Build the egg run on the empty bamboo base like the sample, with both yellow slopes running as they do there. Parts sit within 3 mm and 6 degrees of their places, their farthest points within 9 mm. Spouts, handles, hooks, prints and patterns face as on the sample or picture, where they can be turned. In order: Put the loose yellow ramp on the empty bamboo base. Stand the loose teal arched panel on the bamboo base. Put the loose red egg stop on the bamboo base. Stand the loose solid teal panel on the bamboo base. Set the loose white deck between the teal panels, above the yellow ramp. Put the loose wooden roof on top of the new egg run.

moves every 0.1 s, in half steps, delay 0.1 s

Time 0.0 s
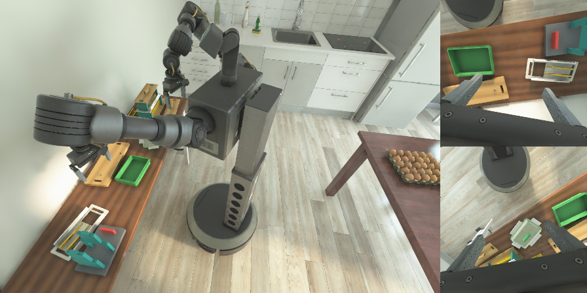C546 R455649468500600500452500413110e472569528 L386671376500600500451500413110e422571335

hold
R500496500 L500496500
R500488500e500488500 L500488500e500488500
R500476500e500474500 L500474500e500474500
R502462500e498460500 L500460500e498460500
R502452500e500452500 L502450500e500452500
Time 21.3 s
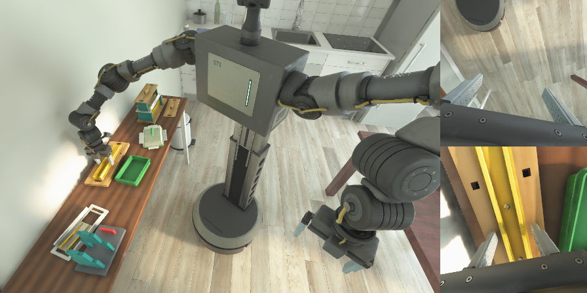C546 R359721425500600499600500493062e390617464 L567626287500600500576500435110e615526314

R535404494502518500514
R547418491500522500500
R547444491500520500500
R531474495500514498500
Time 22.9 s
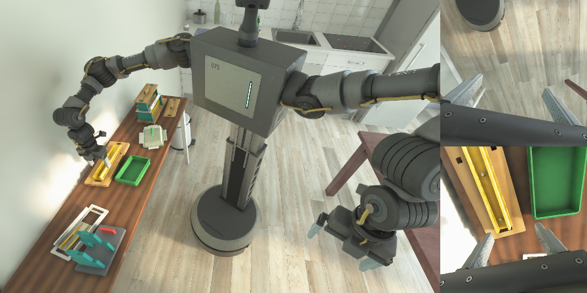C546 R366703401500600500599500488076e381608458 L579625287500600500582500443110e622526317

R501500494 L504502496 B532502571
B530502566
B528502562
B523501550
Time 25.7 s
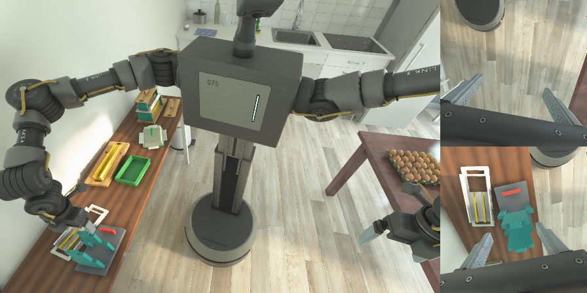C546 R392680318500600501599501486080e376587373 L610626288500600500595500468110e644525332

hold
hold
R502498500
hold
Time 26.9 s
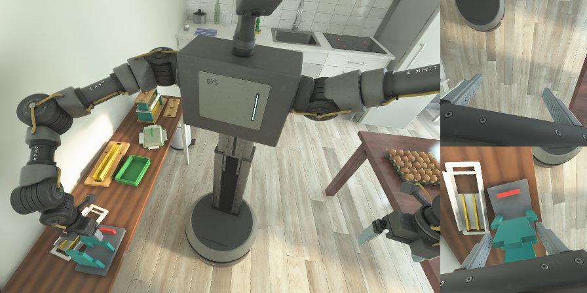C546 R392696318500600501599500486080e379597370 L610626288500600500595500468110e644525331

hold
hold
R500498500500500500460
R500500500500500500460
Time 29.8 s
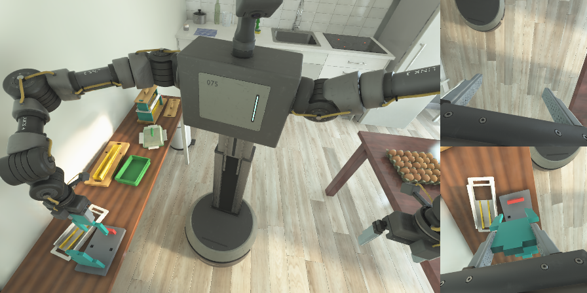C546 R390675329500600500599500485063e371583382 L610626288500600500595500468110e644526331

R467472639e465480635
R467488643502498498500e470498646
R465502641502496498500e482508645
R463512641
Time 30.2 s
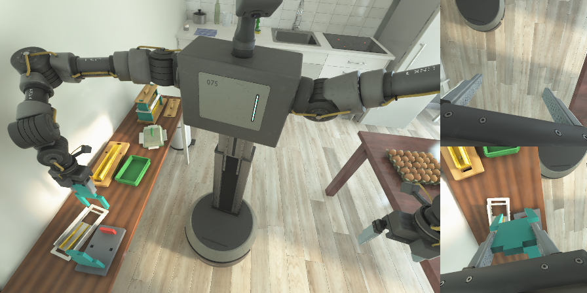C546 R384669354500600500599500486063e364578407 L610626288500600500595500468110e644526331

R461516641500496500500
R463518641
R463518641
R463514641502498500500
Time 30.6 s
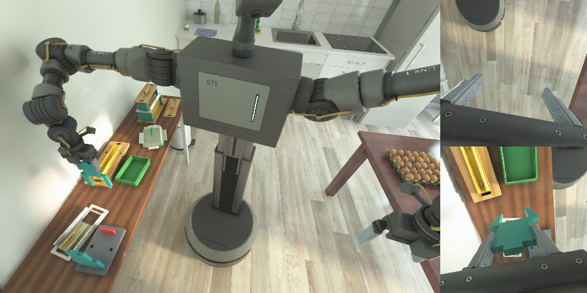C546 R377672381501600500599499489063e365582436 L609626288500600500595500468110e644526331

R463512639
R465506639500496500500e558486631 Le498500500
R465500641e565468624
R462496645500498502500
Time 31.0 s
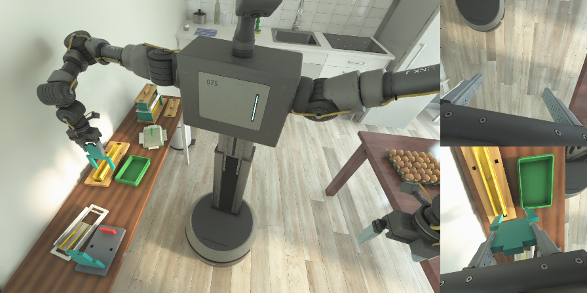C546 R369675411501600500600499491063e377581469 L609626288500600500595500468110e643525331

R463500641
R468520633502498502500
R471542620
R478568588e525518529
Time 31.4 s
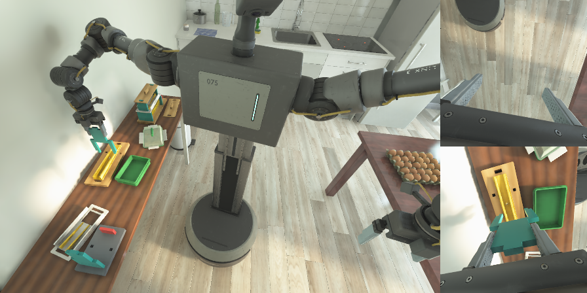C546 R363675434500600500600500491063e387577482 L610626288500600500595500468110e644525331

R486582555
R493572523
R497550510
R500524502
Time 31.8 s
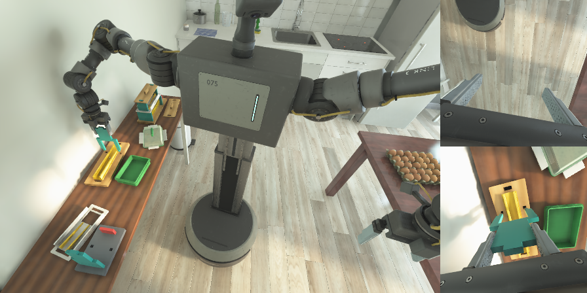C546 R360689447500600500600500492063e389581485 L609626288500600500595500468110e644526332

hold
hold
hold
hold
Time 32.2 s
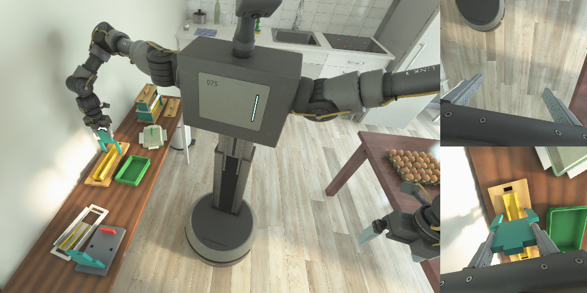C546 R360692447500600500600500492063e388582484 L610626288500600500595500468110e643525332

R500500500
R500502500498500500500
R500506500
R500508500
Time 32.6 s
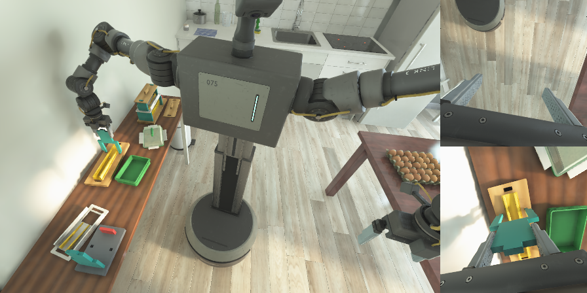C546 R360693447500600500600500492063e388582484 L609626288500600500595500468110e643525332

R500510500
R500512500
R500514500
R500516500
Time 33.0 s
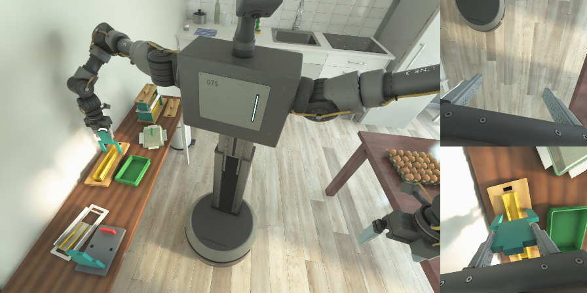C546 R360694447500600500600500492063e388583483 L610626288500600500595500468110e643525332

R500516500
R500520500
R498500500
hold
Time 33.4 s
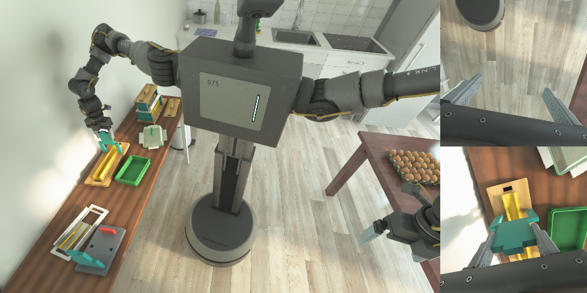C546 R360696447499600500600501492063e387584483 L610626288500600500595500468110e643525331

hold
hold
hold
hold
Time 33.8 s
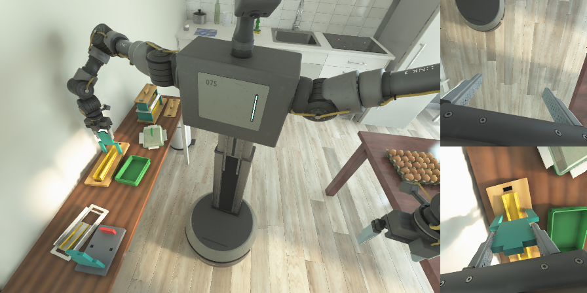C546 R360696447500600500600499492063e387583482 L609625288500600500595500468110e643526332

R502502498
R502508498
R502512500
R500518500
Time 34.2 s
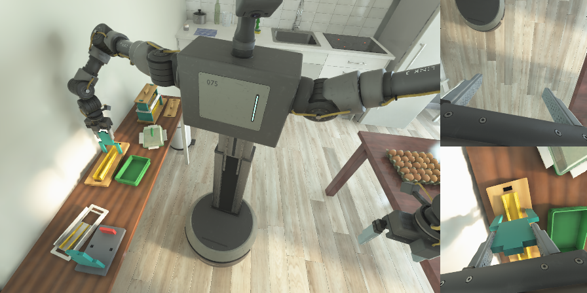C546 R360696447500600500600500492063e387583482 L610625288500600500595500468110e643525332

R500522500
R498526500
R498528500
R500528502
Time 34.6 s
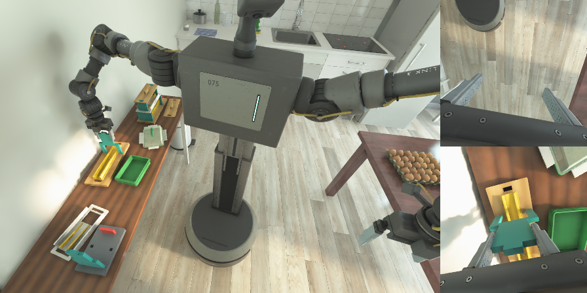C546 R360697447499600500600501492063e386584481 L610626288500600500595500468110e644525331

hold
R502522504
R502508504
R502496504
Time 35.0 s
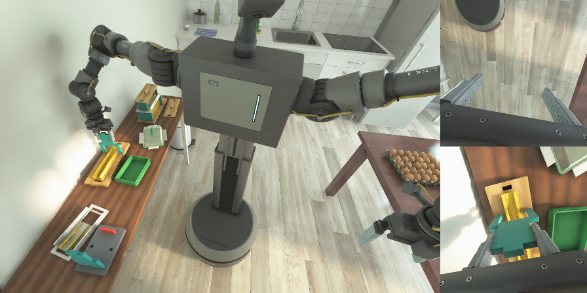C546 R360698447500600499600500492063e386585481 L610626288500600500595500468110e644526331

R502492504
hold
hold
hold
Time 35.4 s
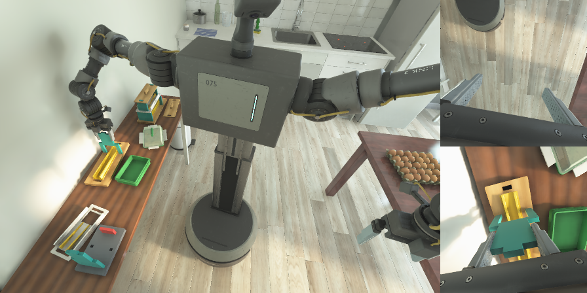C546 R360698447500600499600500492063e387584482 L609625288500600500595500468110e643526332

hold
hold
R500502500
R500508500
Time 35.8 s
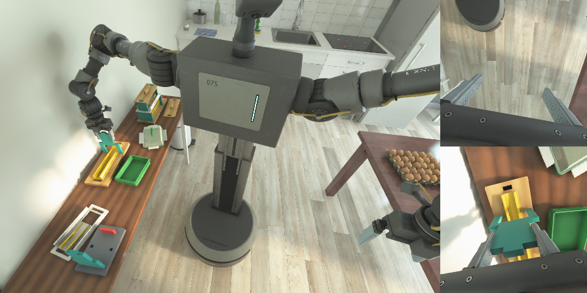C546 R360698447500600499600500492063e387584482 L609625288500600500595500468110e643525332

R500512500
R500518500
R500522500
R500528500
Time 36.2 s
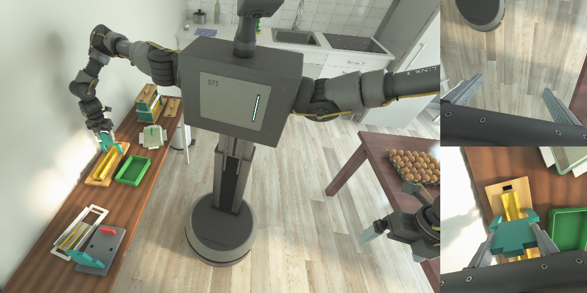C546 R360698447500600500600500492063e386584481 L610626288500600500595500468110e643525331

R500528502
R500524502
R500504504e505504507
R500492504e507498509
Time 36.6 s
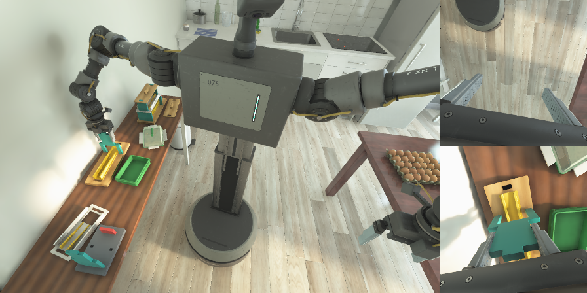C546 R360699447500600499600500492063e385585480 L610626288500600500595500468110e644526331

R500488502e505498507
Re502496502
hold
hold
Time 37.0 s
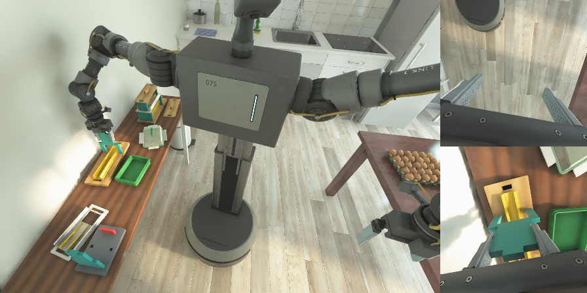C546 R360699447501600499600499492063e386585481 L609625288500600500595500468110e643526332

hold
hold
R500500502
R500502502498500500500
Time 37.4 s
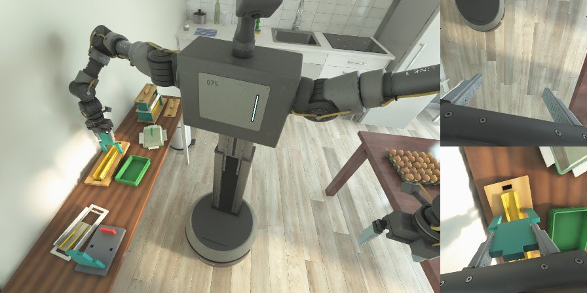C546 R360698447500600499600500492063e386585481 L609625288500600500595500468110e643525332

R500504502496500502500
R502502502
R502502500498500502500
hold
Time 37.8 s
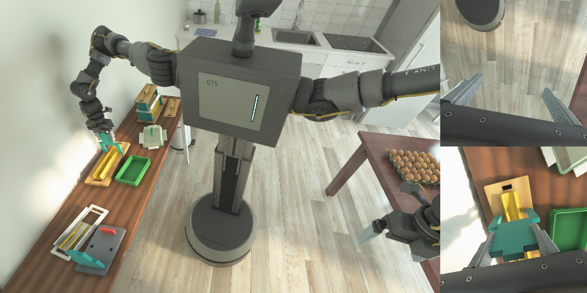C546 R360699448500600498600500492063e387585482 L610626288500600500595500468110e643525332

hold
R498502500500500500517
hold
hold
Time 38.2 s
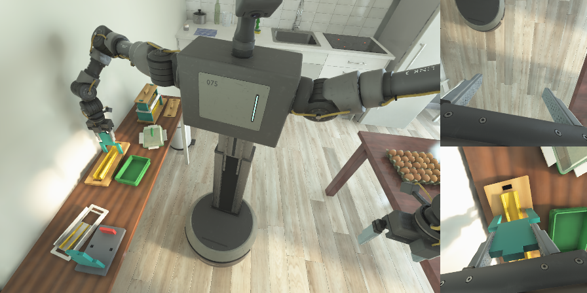C546 R360699448500600498600500492063e387585482 L609626288500600500595500468110e643526332

hold
hold
hold
hold
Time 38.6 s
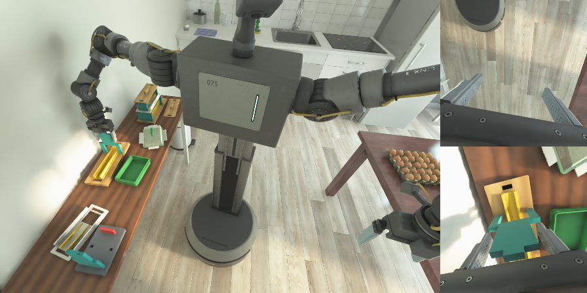C546 R360700447500600498600500492080e387585482 L610626288500600500595500468110e643526332

hold
R502476500502500498500
R502450502504500498500
R500428502
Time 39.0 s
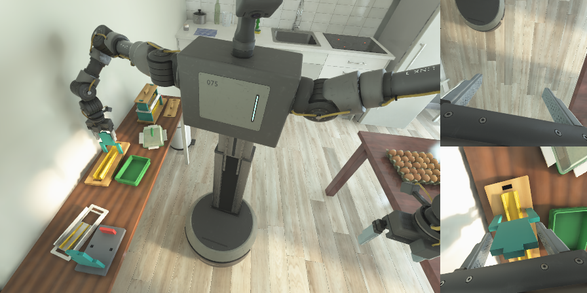C546 R360697447500600498600500492080e387585482 L610626288500600500595500468110e643526332

R502422498e518468520 Le502500500
R506436481502500500500e509478509
R511456457e493490491
R519476420e470504465
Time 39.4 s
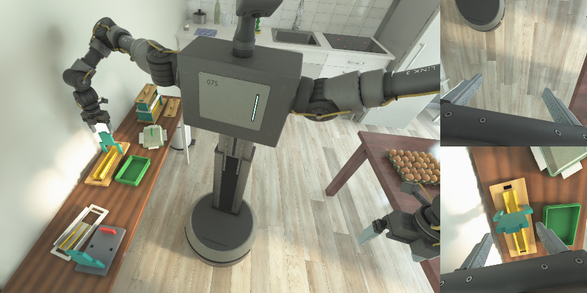C546 R361684446500600500600500492080e390579486 L610626288500600500595500468110e644525331

R524486388500500500496
R528494366
R533498363
R535502361
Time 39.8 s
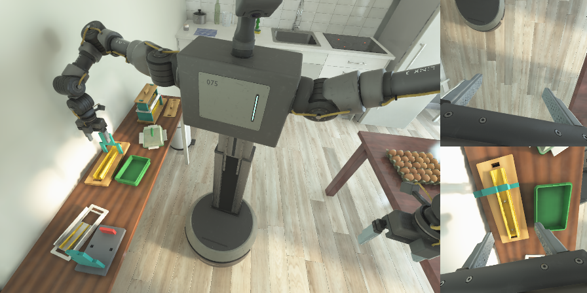C546 R365682425500600500600500492076e382580476 L609626288500600500595500468110e644526332

R537504363
R537508361
R535508361
R535512363500502498500
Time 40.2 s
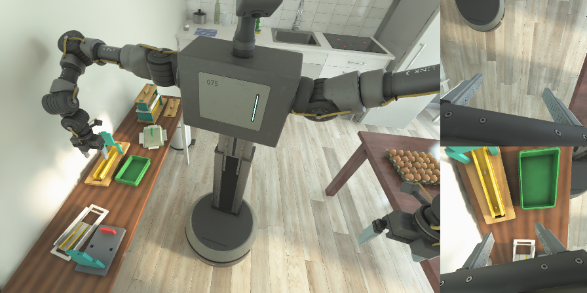C546 R372683399500600500600500492076e370582454 L610626288500600500595500468110e644526331

R537516363
R542526368500504500500e482518351
R544534370e494520347
R547548376498504502500e506524352
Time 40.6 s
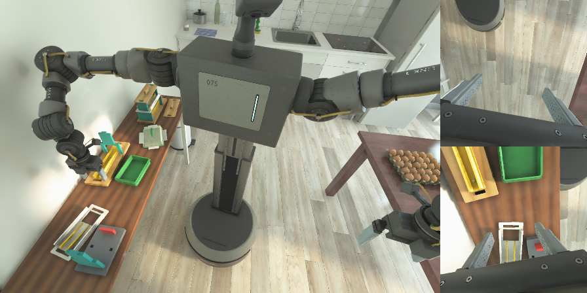C546 R379687373500600501599500490076e364586427 L609626288500600500595500468110e644526331

R549560383498506500500
R548568387
R546568388500504500500
R542572394500504500500
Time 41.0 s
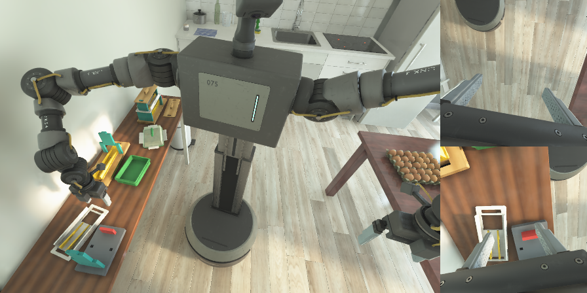C546 R388698351500600500599500487076e366592399 L610626288500600500595500468110e644526332

R536572405
R523564438
R512552463
R503530488
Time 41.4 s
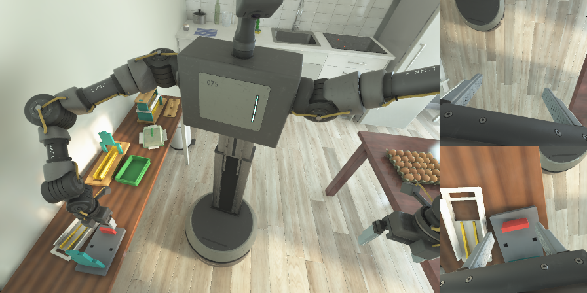C546 R394711335501600501599500485076e375602380 L610626288500600500595500468110e644526332

hold
hold
hold
hold
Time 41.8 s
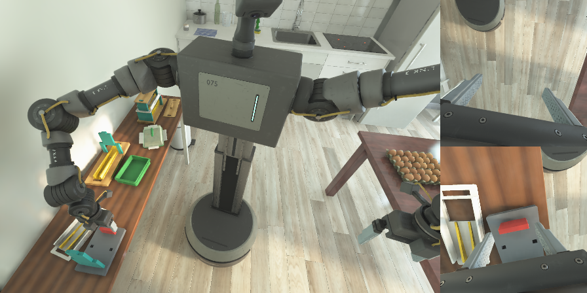C546 R395714334500600500599500485076e377605378 L609625288500600500595500468110e644526332

R500512500e502500498
R498524502e507510493
R498538502500500502500e511518493
R500544502e513526493
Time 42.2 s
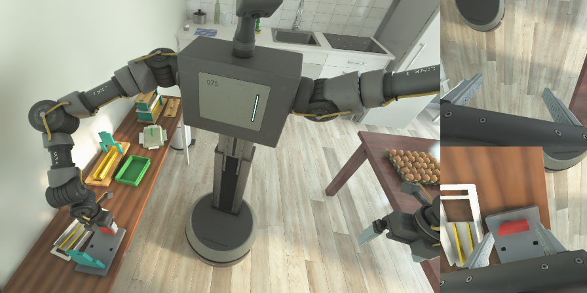C546 R395716334500600500599500485076e377606377 L610626288500600500595500468110e644526332

R500540500
R500530500500500500460
R500514498498500500460
R500506502500500500460
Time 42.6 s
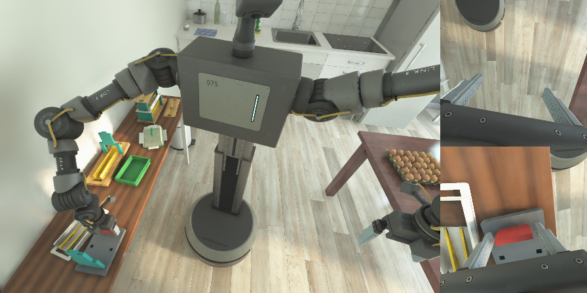C546 R394723334500600500599500485076e380610375 L610626288500600500595500468110e644526332

R500502502500500500460
R500500500500500500460
R500500500500500500490
R500500500500500500490
R500500500500500500490
hold
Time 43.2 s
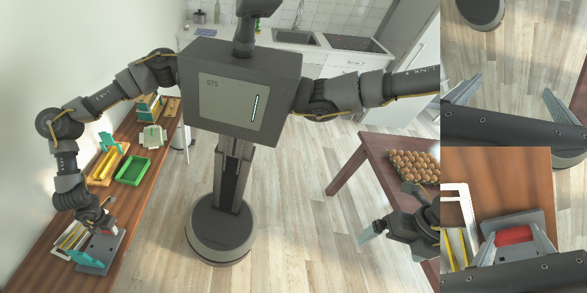C546 R395724334500600500599500485058e380611376 L610626288500600500595500468110e644526332

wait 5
R500478500
R500452502
R499424508
R500414518
R497422526e470448533
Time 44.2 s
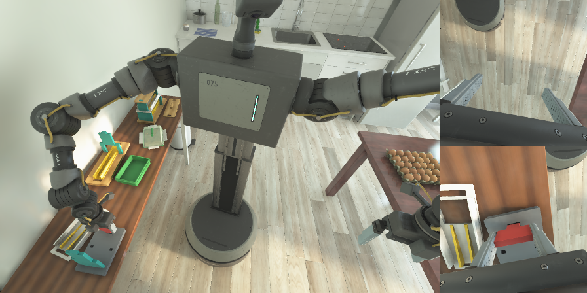C546 R395716334500600500599500485058e377606378 L610626288500600500595500468110e644526332

R497442528e477458530
R498470520
hold
hold
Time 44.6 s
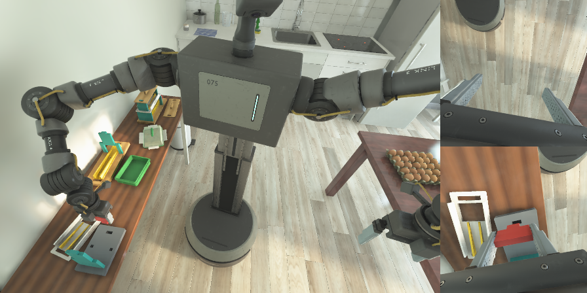C546 R394704339500600500599500485058e373598383 L610625288500600500595500468110e644525331

hold
hold
R498490516
R494480536
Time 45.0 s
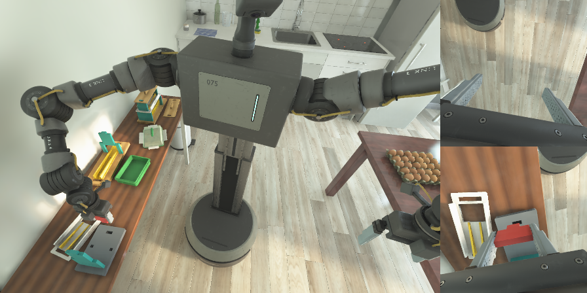C546 R394704339500600500599500485058e373598383 L610626288500600500595500468110e644525331

R489466567
R484458595
R483454617
R486458627
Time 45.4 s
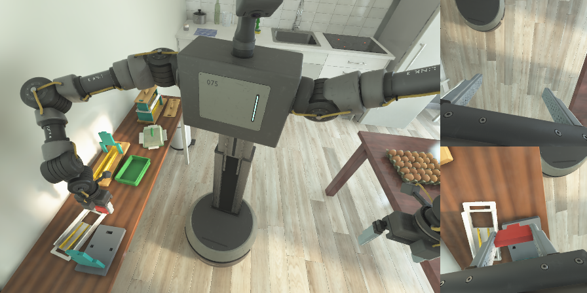C546 R392699350499600500599501485058e368595394 L610626288500600500595500468110e644525331

R490464634
R492472634500498498500
R495480636
R497486637500498500500
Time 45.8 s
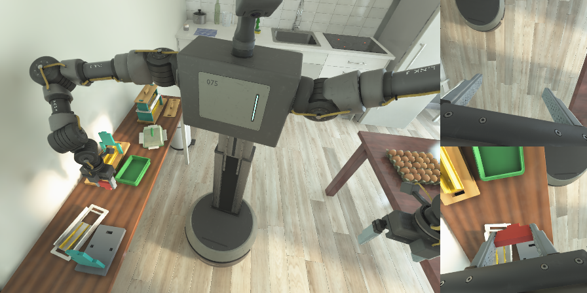C546 R390692374500600499599500486058e364590419 L610626288500600500595500468110e644525331

R501492639502498500500
R501498637
R501506639500498500500e540470635 Le500502500
R499508637500498500500e548468634
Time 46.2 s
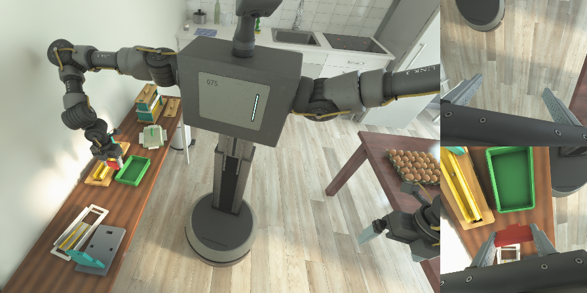C546 R390690400500600500599500487058e367585445 L610626288500600500595500468110e644526331

R498512635500496500500e561468627
R495512638e566464620
R487516637
R480516635500498500500
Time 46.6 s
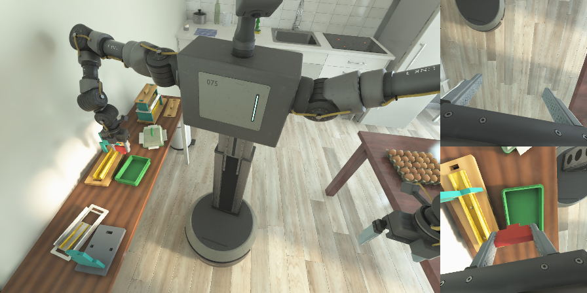C546 R389692426500600500599500489058e377579469 L610626288500600500595500468110e644526331

R468516629
R453516624500496500500e556476562
R430518611e538492540
R409526595e516508518
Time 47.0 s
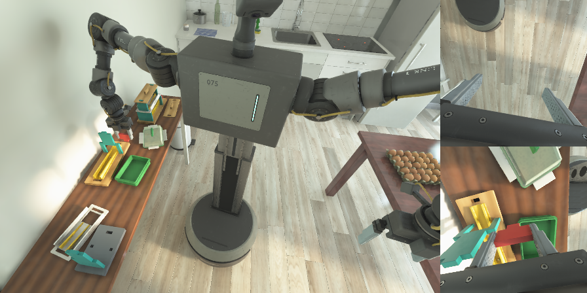C546 R384695451500600500600500490058e389573484 L610626288500600500595500468110e644526332

R402548566e480532482
R409568543e465558468
R434568519e485576486 Le502500500
R459556508502498502500e531600527
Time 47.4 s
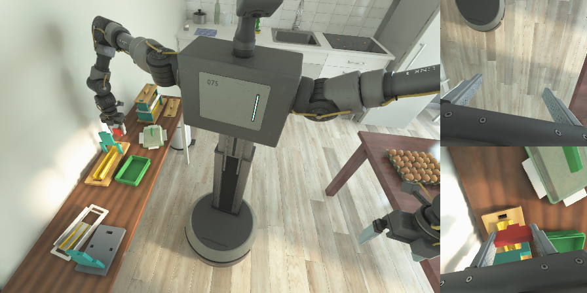C546 R367703465500600499600500491058e388578483 L610625288500600500595500468110e644526332

R486548502e559610547
R498546502e560614537
R502542500500500500500e541592514
R498534498e526568503
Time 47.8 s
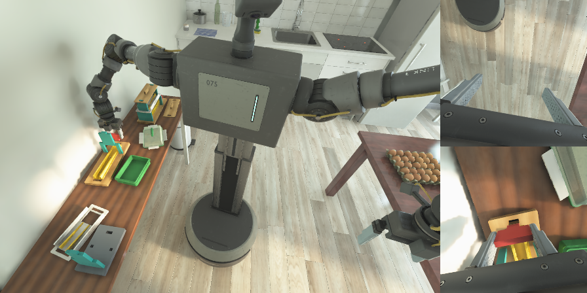C546 R362714467499600500600501492058e396597489 L610626288500600500595500468110e644526332

R496522498e514536500
hold
hold
hold
